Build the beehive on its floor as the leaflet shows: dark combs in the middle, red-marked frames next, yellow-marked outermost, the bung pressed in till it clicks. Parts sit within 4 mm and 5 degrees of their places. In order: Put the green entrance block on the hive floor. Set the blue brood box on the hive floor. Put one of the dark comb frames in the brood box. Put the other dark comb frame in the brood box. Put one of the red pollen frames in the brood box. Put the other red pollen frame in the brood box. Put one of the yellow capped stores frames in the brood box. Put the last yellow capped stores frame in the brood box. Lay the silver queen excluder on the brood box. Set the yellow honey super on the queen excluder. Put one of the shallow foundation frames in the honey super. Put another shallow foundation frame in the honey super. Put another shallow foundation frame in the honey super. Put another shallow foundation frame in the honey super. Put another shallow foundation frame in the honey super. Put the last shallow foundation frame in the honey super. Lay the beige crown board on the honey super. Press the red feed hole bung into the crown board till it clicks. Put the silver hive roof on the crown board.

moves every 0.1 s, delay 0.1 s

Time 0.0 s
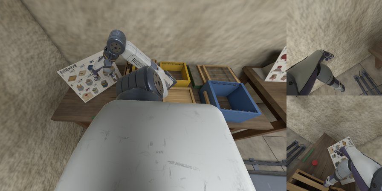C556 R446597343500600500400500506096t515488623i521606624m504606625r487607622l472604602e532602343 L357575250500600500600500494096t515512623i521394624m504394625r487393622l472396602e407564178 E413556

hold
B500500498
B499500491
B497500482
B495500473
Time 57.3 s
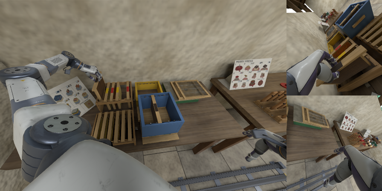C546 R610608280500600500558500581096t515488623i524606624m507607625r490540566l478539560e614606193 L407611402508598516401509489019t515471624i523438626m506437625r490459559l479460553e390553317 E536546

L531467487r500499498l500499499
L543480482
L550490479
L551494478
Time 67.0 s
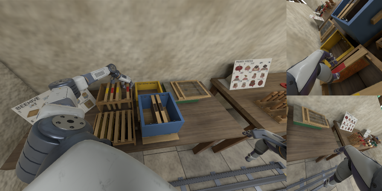C546 R611609280500600500558500581096t515488623i524606624m507607625r490540566l478539560e613606193 L464640409498599514401500487028t515475625i524432625m507433626r490460566l479460559e408576330 E536546

L500506500
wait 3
Li499500501
hold
hold
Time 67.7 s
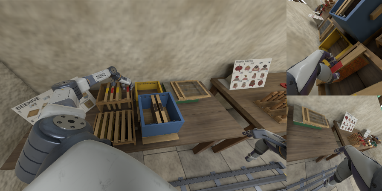C546 R610609280500600500558500581096t515488623i524606624m507607625r490540566l478539560e613606193 L464645410498599515401500487027t515475625i523433625m507433626r490460566l479460559e409578331 E536546

Li500498500
hold
hold
Li501498500
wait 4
Li500498501
Lt500495500i500501501m500505500
Lt500493499i500504500m500506499
L501501500i500506500m500506500
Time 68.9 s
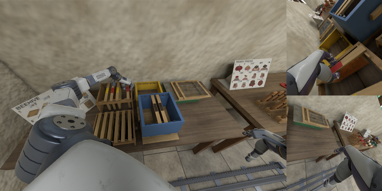C546 R610609280500600500558500581096t515488623i524606624m507607625r490540566l478539560e613606193 L464645410498599515401500487024t515473625i524434626m507434626r490460566l479460559e409578331 E536546

Lt500499500i500506500m500500499
Lt501492498i500503499m499504498
Lt502482495i499506497m499508496r500500497l500500498
Lt503474491i498510496m499512495
L500500500i498511496r500500497l500500497
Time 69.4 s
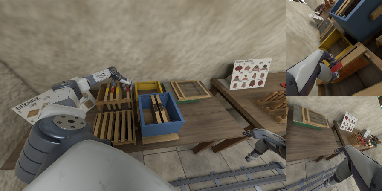C546 R610609280500600500558500581096t515488623i524606624m507607625r490540566l478539560e613606193 L464645410498599515401500487020t515471624i524436625m506436625r490460565l479460559e410578330 E536546

L500498500m499512495r500500497
L500490500l501500498
L500478500r500500497l501499498
L500462500
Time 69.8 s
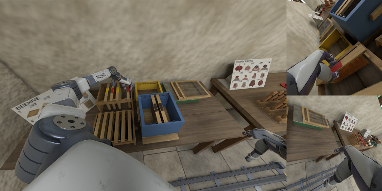C546 R610609280500600500558500581096t515488623i524606624m507607625r490540566l478539560e613606193 L464645409498599515401500487019t515470624i524436625m506436625r490460562l479460556e409578330 E536546

L500450499i498512496r500500497l500500498
L500443499
L500441500t502476491r499499498l500500498
L500441500
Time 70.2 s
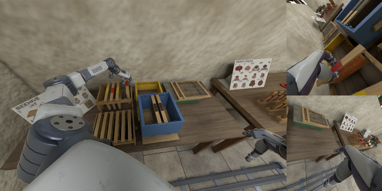C546 R611609280500600500558500581096t515488623i524606624m507607625r490540566l478539560e613606193 L464629409498599515401500487019t515470624i523436625m505437625r491460559l479460554e406571330 E536546

L501441500e499483503
L504445495i499512496r500499499l500499499e499483503
L508449489
L516460478
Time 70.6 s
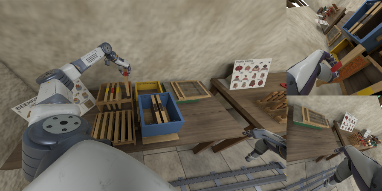C546 R610609280500600500558500581096t515488623i524606624m507607625r490540566l478539560e613606192 L464605409498599515401500487018t515470624i523436625m505437625r490459557l479459552e404564330 E536546

L524473467r500499499l500499499
L531486458
L533494455
L534498453
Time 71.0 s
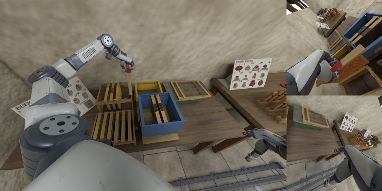C546 R610609280500600500558500581096t515488623i524606624m507607625r490540566l478539560e613606193 L474590397498599515401500487018t515470624i523436625m505437625r490458556l478458551e401560328 E536546

L534499454
L534499454t501477491r500499500
L534499454
L534499453
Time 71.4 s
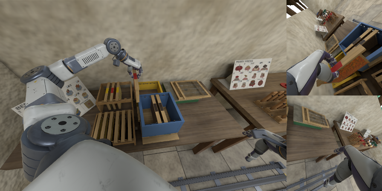C546 R610609280500600500558500581096t515488623i524606624m507607625r490540566l478539560e613606193 L486590380498599515401500487018t515470624i523436625m505437625r490458556l478458551e398559326 E536546

L534499453
L534499454e513505511
L532499457
L526501465
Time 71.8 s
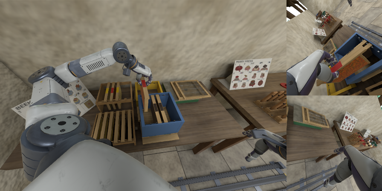C546 R610609280500600500558500581096t515488623i524606624m507607625r490540566l478539560e613606193 L500590361498599515401500487018t514470624i523436625m505437625r490457556l478458551e402561329 E536546

L519505474
L510511486
L503516495
L500519500
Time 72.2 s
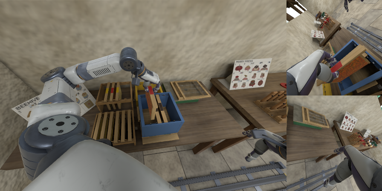C546 R610609280500600500558500581096t515488623i524606624m507607625r490540566l478539560e613606193 L510592347498599515401500487018t514470624i523436625m505436625r490457556l478458551e408564333 E536546

L500520500
L500518499
L500516499
L500510500
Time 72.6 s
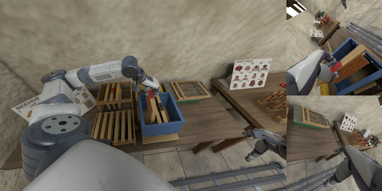C546 R610609280500600500558500581096t515488623i524606624m507607625r490540566l478539560e613606193 L510600347498599515401500487018t514470624i523436625m505436625r490457556l478458551e407566332 E536546

hold
hold
hold
hold
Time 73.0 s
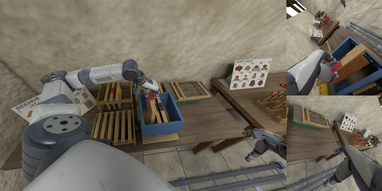C546 R610609280500600500558500581096t515488623i524606624m507607625r490540566l478539560e613606193 L510604347498599515401500487018t514470624i523436625m505436625r490457556l478458551e406567331 E536546

hold
hold
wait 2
L500507499
L501517499
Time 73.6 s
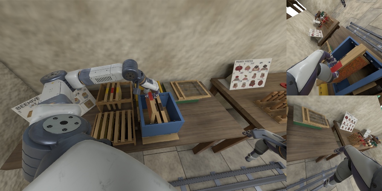C546 R610609280500600500558500581096t515488623i524606624m507607625r490540566l478539560e613606193 L510604347498599515401500487018t514470624i523436625m505436625r490457556l478458551e406567331 E536546

L501529500
L502537500
L502541499
L503540499501500499500
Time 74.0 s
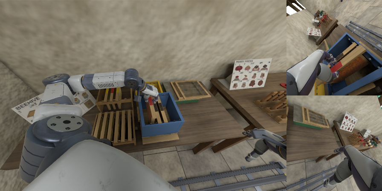C546 R610609280500600500558500581096t515488623i524606624m507607625r490540566l478539560e613606193 L511617347498599515401500487018t514470624i523436625m505436625r490457556l478458551e406570331 E536546

L502531499
L501522500
L500515500
L500512499
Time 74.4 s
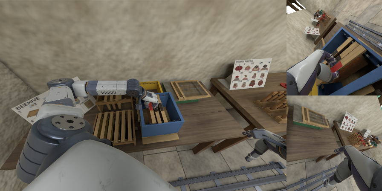C546 R610609280500600500558500581096t515488623i524606624m507607625r490540566l478539560e613606193 L512629347498599515401500487018t514470624i523436625m505436625r490457556l478458551e407575330 E536546

L500506500
Lt501477492i498512496m501511496
hold
hold
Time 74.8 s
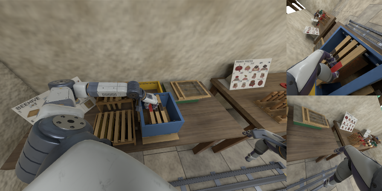C546 R611609280500600500558500581096t515488623i524606624m507607625r490540566l478539560e613606193 L512632347499599516401501487018t514470624i523437625m506437625r490457556l478458551e407576329 E536546

hold
Lt501477492m499510496
Lt500489497i499505498m500505498
Lt500501500i500499500m500499500
Lt500502500i500497500m500497500
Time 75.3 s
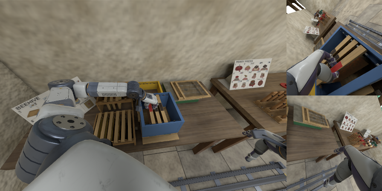C546 R610609280500600500558500581096t515488623i524606624m507607625r490540566l478539560e613606193 L512632347499599516401501487019t514471624i523437625m507437625r490457556l478458551e407576329 E536546

Lt500503500i500496500m500496500
hold
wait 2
L501499500m500498501
L501492500i500498501
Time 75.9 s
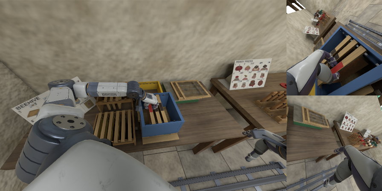C546 R611609280500600500558500581096t515488623i524606624m507607625r490540566l478539560e614606193 L512632347499599515401501487026t514474624i523434625m507434625r490457556l478458551e407576329 E536546

L500482500m501498501
L495476504i501500500m500499500r500501502l500501501
L488474509500500499500r500503503l501502504
L475480517t501500500r500501505l500501503
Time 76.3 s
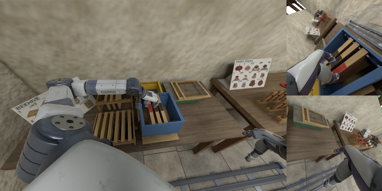C546 R610609280500600500558500581096t515488623i524606624m507607625r490540566l478539560e613606193 L511625347499599516401501487028t514474624i523432625m507432626r490457556l478458551e406573329 E536546

L464491525500501498500m499500500r500501503l501502505
L456499531500501497500r500500502l500500503
L452501534500500496500r500500502l500500503
L452501534500500497500r500500502l500500502
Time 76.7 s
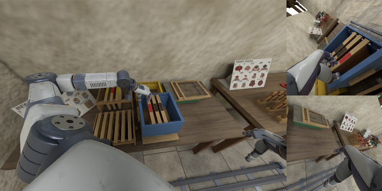C546 R610609280500600500558500581096t515488623i524606624m507607625r490540566l478539560e613606193 L498621357502599516401503488027t515475624i524433625m506432626r490459561l478460556e396562323 E536546

L453502533500501497500r500500502
L454503533500501497500r500500502
L453506534r500500502l500500501
L453508533501500499500r500500502
